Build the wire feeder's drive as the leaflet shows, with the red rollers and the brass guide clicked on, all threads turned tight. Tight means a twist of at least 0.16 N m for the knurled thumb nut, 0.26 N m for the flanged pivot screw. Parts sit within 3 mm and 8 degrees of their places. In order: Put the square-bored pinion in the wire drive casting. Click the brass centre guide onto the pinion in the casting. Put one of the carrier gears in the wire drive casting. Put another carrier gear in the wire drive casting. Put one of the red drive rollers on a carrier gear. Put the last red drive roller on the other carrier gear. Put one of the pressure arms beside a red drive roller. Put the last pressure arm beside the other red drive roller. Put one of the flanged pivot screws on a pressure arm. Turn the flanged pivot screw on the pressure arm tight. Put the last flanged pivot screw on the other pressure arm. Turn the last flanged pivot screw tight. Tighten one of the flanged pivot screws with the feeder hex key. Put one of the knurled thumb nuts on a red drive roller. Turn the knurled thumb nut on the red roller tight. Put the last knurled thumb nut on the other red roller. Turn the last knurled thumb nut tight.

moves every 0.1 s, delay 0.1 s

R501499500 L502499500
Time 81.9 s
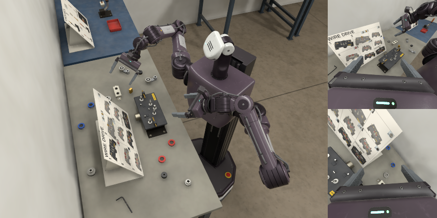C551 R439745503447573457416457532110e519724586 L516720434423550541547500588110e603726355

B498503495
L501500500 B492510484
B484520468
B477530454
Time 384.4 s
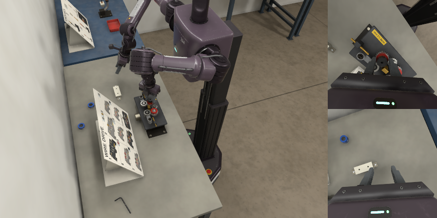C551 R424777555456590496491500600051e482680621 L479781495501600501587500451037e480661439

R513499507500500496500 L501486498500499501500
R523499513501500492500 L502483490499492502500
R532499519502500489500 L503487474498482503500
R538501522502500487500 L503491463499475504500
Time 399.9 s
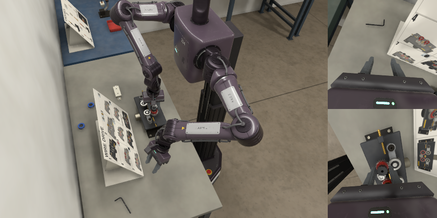C551 R485780477500600501403500476038e453655516 L483777387464590476443500582050e570680374

R501500502499443500500e500500500
R501499501500442500500e500500500
R501499501500442500500e500501500
R500499501500443500500e499500501
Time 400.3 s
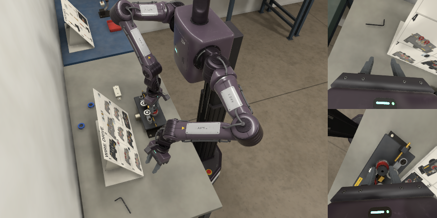C551 R485780477500600500458500409038e453655516 L484777387464590476443500582050e570680374

R500500501500443500500e502498497
R501500501500447500462
R501500502500467500500
R501499502500489500500
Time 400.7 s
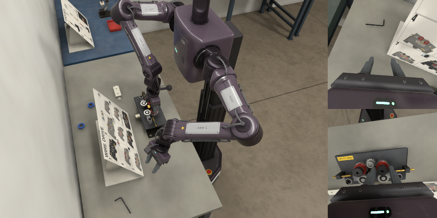C551 R485780477500600500536500407038e455653515 L483777387464590476443500582050e570680374

hold
hold
L500499502
hold
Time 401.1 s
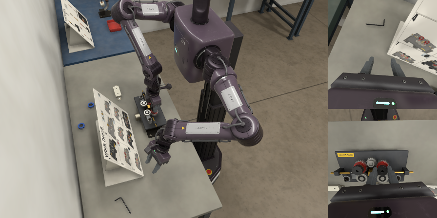C551 R485780478500600500539500408029e455652515 L483777387464590476443500582050e570680374

hold
hold
R500500501500524500500
R500500501500549500500
R500500501500557500500
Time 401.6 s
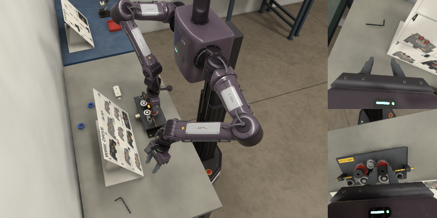C551 R485780477500600500515500401028e454653515 L484777387464590476443500582050e570680374

R500500501500557500500
R500500501500558500500
R500500501500558500500
R500500502500558500500
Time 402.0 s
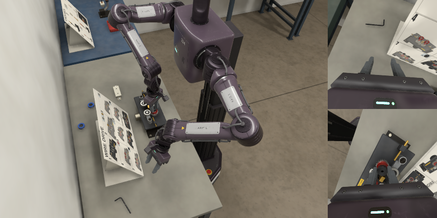C551 R485780477500600500433500426028e449662521 L483777387464590476443500582050e570680374

R500500502500557500500
R500500502500557500500
R501500502500558500500e497516505
R501500502501558500500
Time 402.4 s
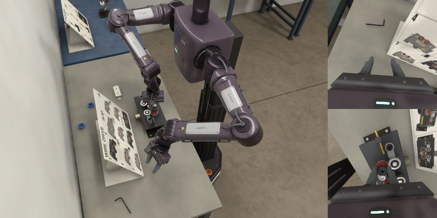C551 R485780477500600500400500506028e445671526 L483777387464590476443500582050e570680374

R501500502500557500500
R501500502500557500500
R501500502501557500500
R501500502500558500500
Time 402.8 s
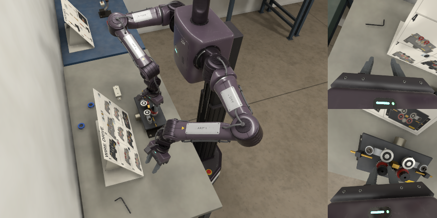C551 R485780477500600500441500581028e443678529 L483777387464590476443500582050e570680374

R501500502500558500500e500511503
R501500501501557500500e500499498
R501500501500557500500e501501498
R501500501500558500500e500499499
